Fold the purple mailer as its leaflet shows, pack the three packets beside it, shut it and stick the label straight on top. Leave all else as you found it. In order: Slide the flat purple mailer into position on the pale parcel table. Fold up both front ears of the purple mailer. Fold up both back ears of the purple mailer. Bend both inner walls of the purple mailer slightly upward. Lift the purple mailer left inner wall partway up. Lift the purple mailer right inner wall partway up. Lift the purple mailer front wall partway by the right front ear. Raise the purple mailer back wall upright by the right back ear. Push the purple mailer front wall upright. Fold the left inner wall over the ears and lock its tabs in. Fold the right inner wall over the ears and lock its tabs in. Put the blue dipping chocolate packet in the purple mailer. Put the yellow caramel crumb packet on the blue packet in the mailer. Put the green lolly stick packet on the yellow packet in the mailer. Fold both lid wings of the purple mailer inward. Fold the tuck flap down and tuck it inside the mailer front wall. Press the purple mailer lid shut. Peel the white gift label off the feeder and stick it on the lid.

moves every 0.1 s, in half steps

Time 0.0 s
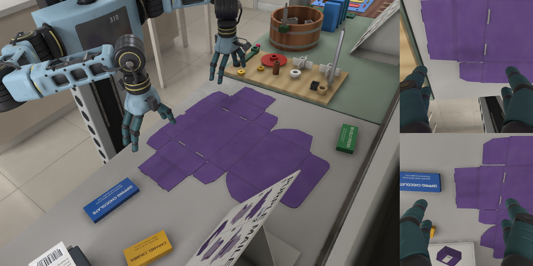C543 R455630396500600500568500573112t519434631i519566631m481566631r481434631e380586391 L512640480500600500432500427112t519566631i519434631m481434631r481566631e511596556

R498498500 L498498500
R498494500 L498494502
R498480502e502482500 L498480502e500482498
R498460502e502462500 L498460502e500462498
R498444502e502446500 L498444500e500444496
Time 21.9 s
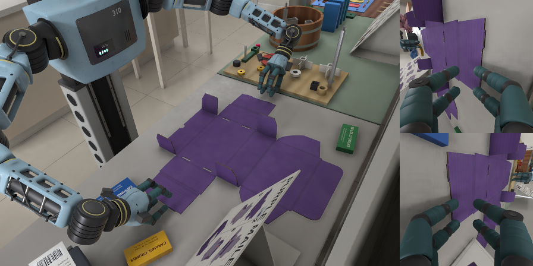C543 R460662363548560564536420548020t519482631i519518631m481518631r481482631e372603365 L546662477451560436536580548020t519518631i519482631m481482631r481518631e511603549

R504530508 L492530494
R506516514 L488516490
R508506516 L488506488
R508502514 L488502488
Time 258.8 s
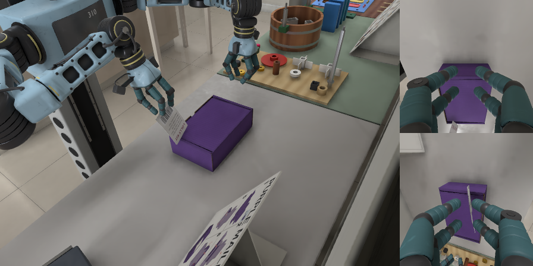C543 R464621410533594490425533557015t519485631i519516631m481518631r481485631e393588363 L522634459492599490580501440024t519520631i519480631m481480631r481520631e492590533

R542476524488504504500 L566504475484498508500
R546480530490504506500 L562504478486498508500
R548484534490502504500 L554504480486498508500
R548488532490504504500 L536502486
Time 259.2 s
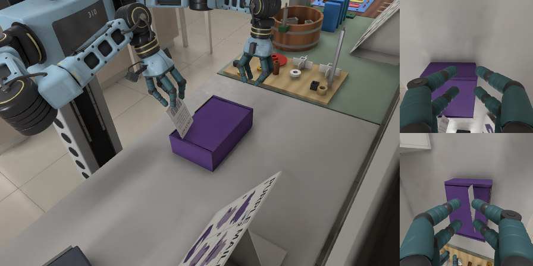C543 R472619415529594484425533557015t519485631i519516631m481518632r481485631e403585369 L532635455486597482581501441024t519520631i519480631m481480631r481520631e493590526

R548492530488504504500
R550494528488504504500m500500499 L504498498496500500500
R552496530488502504500
R552496530490502504500
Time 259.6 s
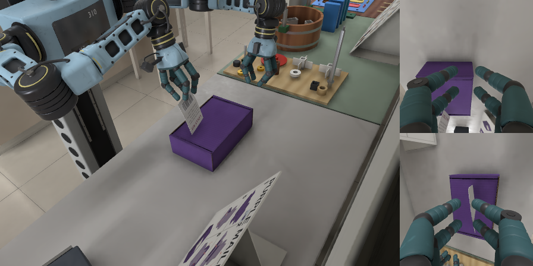C543 R479618418527594478425535556015t519485631i519516631m481518631r481485631e413583377 L534635455486597480581500441024t519520631i519480631m481480631r481520631e492590524

R554496530490504504500
R552496528490504504500
R552496526488504502500
R550496526488502502500
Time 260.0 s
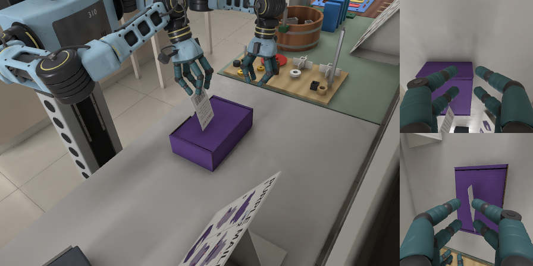C543 R488617423523593472425535556015t519485631i519516631m481518631r481485631e420580387 L534635455486597480581500441024t519520631i519480631m481480631r481520631e492590524

R546498524488504502500
R542496522490504504500
R536498518490504504500
R524498512m500500501
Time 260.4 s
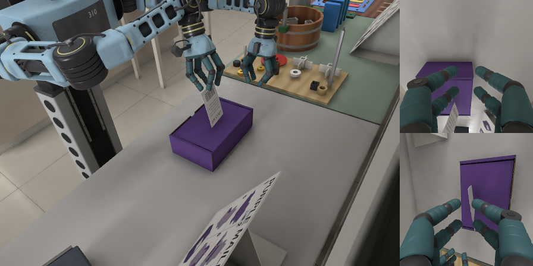C543 R496617427519592465425537555015t519485631i519516631m481518631r481485631e426578397 L534635455486597480581500441024t519520631i519480631m481480631r481520631e492590524

hold
hold
hold
hold
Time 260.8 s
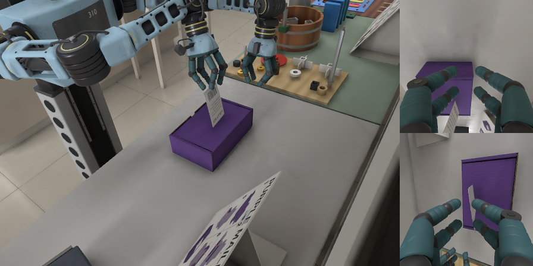C543 R497617427519591464425537555015t519485631i519516631m481518632r481485631e427578400 L534635455486597480581500441024t519520631i519480631m481480631r481520631e492590524

hold
R498504500496504490500
R498508500494510480500m500500499
R496512498492514470500
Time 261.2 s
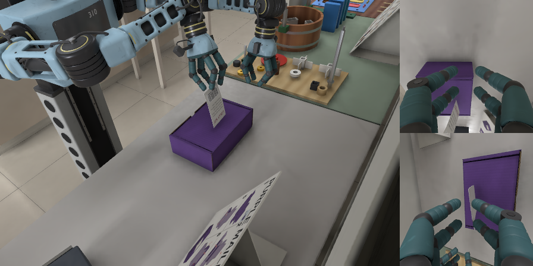C543 R498618427522590463428541555015t519485631i519516631m481518631r481485631e427578399 L534635455486597480581500441024t519520631i519480631m481480631r481520631e492590524

R496514498490516468500
R496516498490516468500
R496518500492514472500
R494520502492510476500
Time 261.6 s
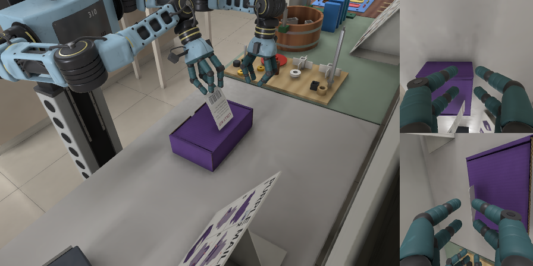C543 R498620427534583455441555559015t519485631i519516631m481518631r481485631e426580396 L534635455486597480581500441024t519520631i519480631m481480631r481520631e492590524

R492520504492504482500
R490520504492502486500e498504496
R486520506492500488500
R484522508492500490500
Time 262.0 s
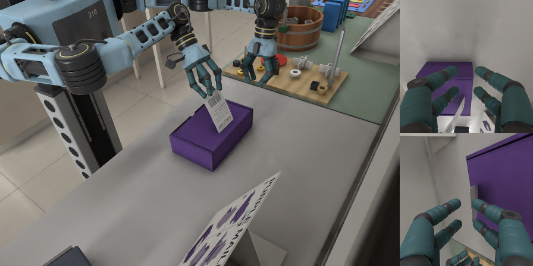C543 R497624428541577451448564557015t519485631i519516631m481518631r481485631e426581396 L534635455486597480581500441024t519520631i519480631m481480631r481520631e492590524

R480520510494500490500
R476520514494500492500m500500501
R472520516494500490500
R472522518494500492500
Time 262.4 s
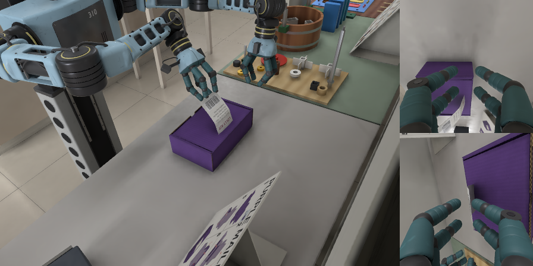C543 R494627429544573448451568554015t519485631i519516631m481518631r481485631e426582395 L534635455486597480581500441024t519520631i519480631m481480631r481520631e492590524

R472522518494500490500
R474524516494500492500
R476526514494500492500
R478526514494500492500
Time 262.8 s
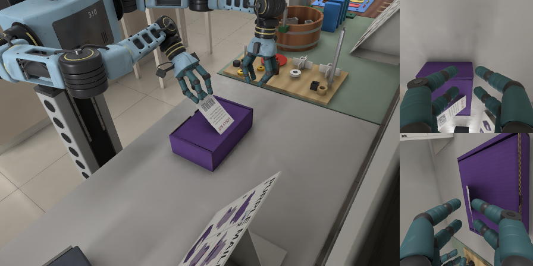C543 R490631432548569445455573552015t519485631i519516631m481518632r481485631e426584396 L534635455486597480581500441024t519520631i519480631m481480631r481520631e492590524

R478528514494500492500m500500499
R478530514494500492500
R480532512494500492500
R482532510496500494500
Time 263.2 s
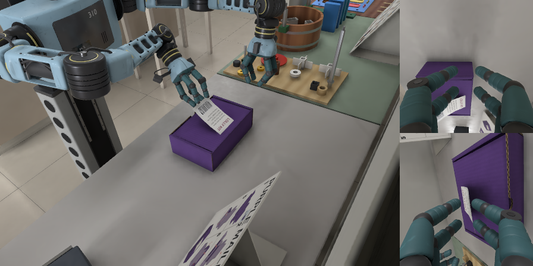C543 R487635434551565443458576549015t519485631i519516631m481518631r481485631e427587398 L534635455486597480581500441024t519520631i519480631m481480631r481520631e492590524

R484528508496500494500
R488520506
hold
hold
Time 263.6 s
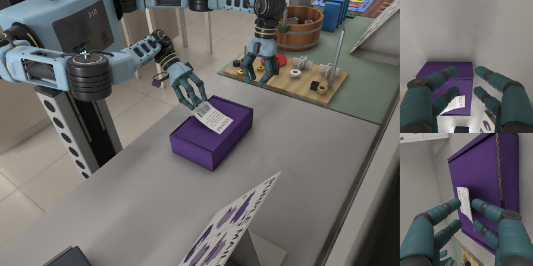C543 R486639436552563442459578548015t519485631i519516631m481518631r481485631e427589399 L534635455486597480581500441024t519520631i519480631m481480631r481520631e492590524

hold
hold
hold
Rm500500501
R496498498
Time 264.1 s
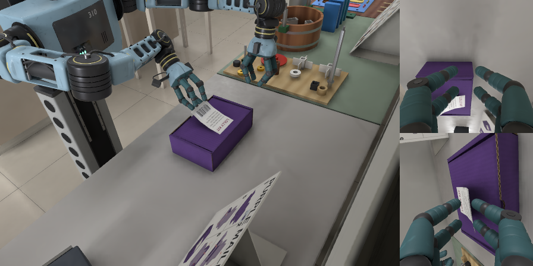C543 R486639436552563442459578548015t519485631i519516631m481518631r481485631e427589399 L534635455486597480581500441024t519520631i519480631m481480631r481520631e492590524

hold
hold
hold
R496504500 L464502470510500494500
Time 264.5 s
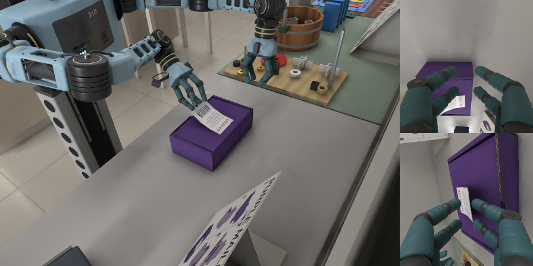C543 R486639435552563442459578548015t519485631i519516631m481518632r481485631e427589399 L534635455486597480581500441024t519520631i519480631m481480631r481520631e492590524

R494512502 L428508439518500488500
R492520502m500500499 L395512407524500482500
R490522502 L381514395526500480500
R490522502 L387518401524500482500
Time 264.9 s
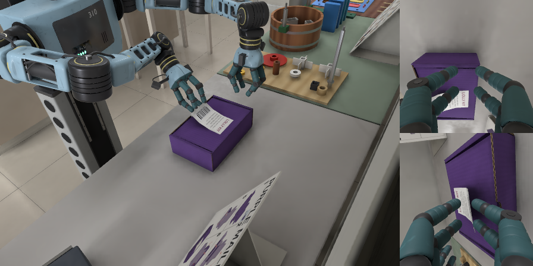C543 R485641436552563442460578548015t519485631i519516631m481518631r481485631e427590399 L521637443493599491581500441024t519520631i519480631m481480631r481520631e492590517

R492522504 L401522413520500486500
R494520502502500502500 L421530427512500490500
R496518502 L438534438
L452540452502500498500
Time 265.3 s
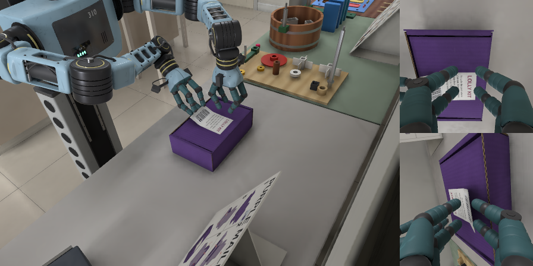C543 R484645436552563442459577548015t519485631i519516631m481518631r481485631e427592400 L508641431500600500581500441024t519520631i519480631m481480631r481520631e489591505

L464540464
L476540478
L484534488
L492530496
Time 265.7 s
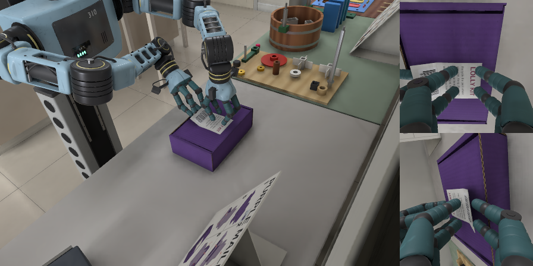C543 R484646436552564443459577549015t519485631i519516631m481518631r481485631e427592400 L504647426500600500581500441024t519520631i519480631m481480631r481520631e487593501

Rm500500501 L494526498
hold
L496512502
hold
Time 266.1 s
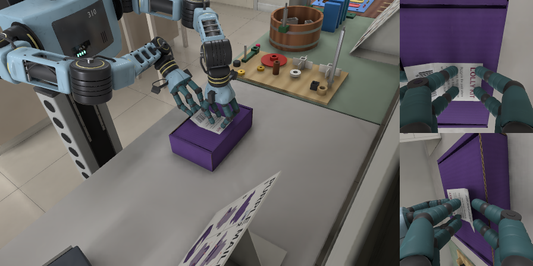C543 R484646436552564443459577549015t519485631i519516631m481518632r481485631e427592400 L503649426501600499581499441024t519520631i519480631m481480631r481519631e487594501

Lm500499500
Lt500500501r500501501
hold
hold
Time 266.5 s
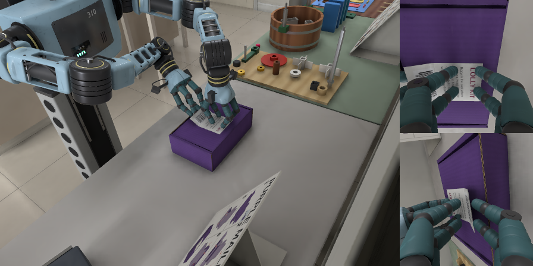C543 R484646436552564443459577549015t519485631i519516631m481518632r481485631e427592400 L503649426501600499581499441024t519520631i519480631m481480631r481519631e487595501

Rm500500499 Lr500502501
R502500498
hold
hold
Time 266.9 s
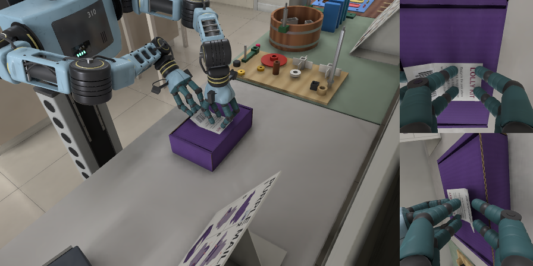C543 R484646436552564443459577549015t519485631i519516631m481518631r481485631e427592400 L503649426501600499581498441024t519520631i519480631m481480631r481519631e487595501

R500500500 Lr500503501
hold
hold
R496500502
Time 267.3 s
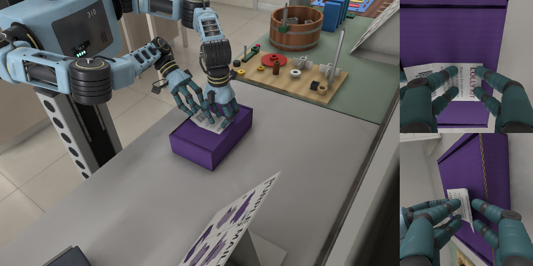C543 R484646436552564443459577549015t519485631i519516631m481518630r481485631e427592400 L503649426501600499581498441024t519520631i519480631m481480631r481519631e487595501

R494500504m500501501 Lt500501501
R490500506
R488498508 Lr500504502
R488498510
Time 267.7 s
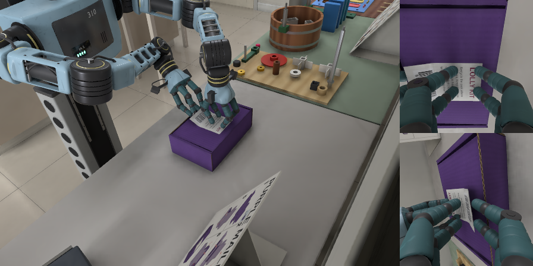C543 R483646437552564443459577549015t519485631i519516631m481519632r481485631e427592400 L503649426501600499581499441023t519519631i519480631m481480631r481519631e487595501

R490498508m500497500
hold
Rm500497500 Lr500504501
R498500500 Lr500505501
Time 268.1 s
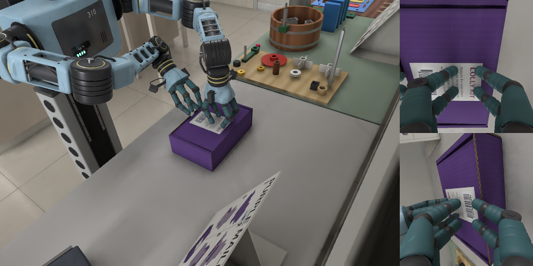C543 R482646438552564443459577549015t519485631i519516631m481516631r481485631e427592400 L503649426501600499581498441024t519520631i519480631m481480631r481519631e487595501

hold
Lt500502501
hold
R492494504t500489500i500511500m500511500r500488500e502488502
R482486512t500477500i500523500m500523500r500476500e506472508
R472476518502498502500t500475500i500526500m500525500r500474500e508456512 Lr500505502
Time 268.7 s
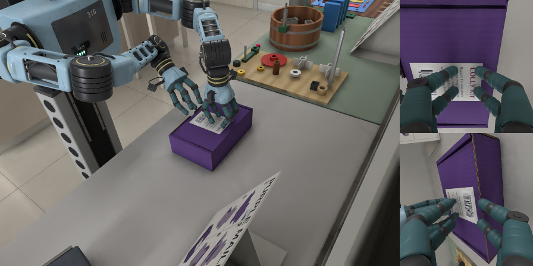C543 R480644439552564443459577549044t519469632i519529632m481529632r481470632e428591401 L503649426501600499581498441024t519520631i519480631m481480631r481519631e487594501

R466470520m500518499e506454508 L498508500
R458468504510492508500 L498498500r500506502
R446464478518482514500 L498480500
R428464441528472522500 L484466508
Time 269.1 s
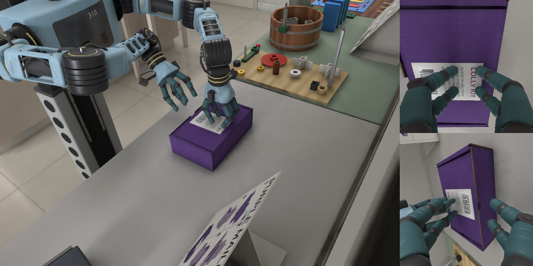C543 R474640440552569450452572550069t519458632i519543631m481542631r481457631e427585398 L503648426501600500581499441025t519521632i519480631m481480631r481523632e487595501

R405462407532468524500 L456460522r500502500
R391462385534468526500 L432468533t500499499r500497499
R387464377532468526500 L426482537r500496499
R391470375530474524500 L436504531
